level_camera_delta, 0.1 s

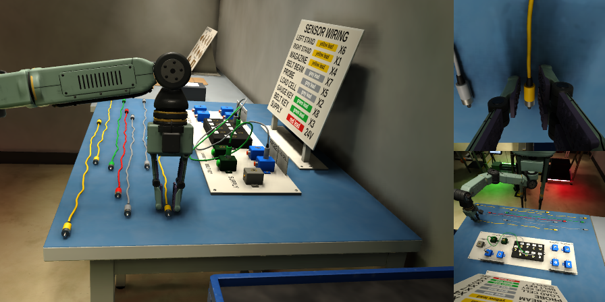R -82 375 787, 3 99 -17, 98 0 18, 20. Base. Camera 397, 3 32 95, 100 -9 0

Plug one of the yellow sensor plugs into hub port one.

R500500500500500500480
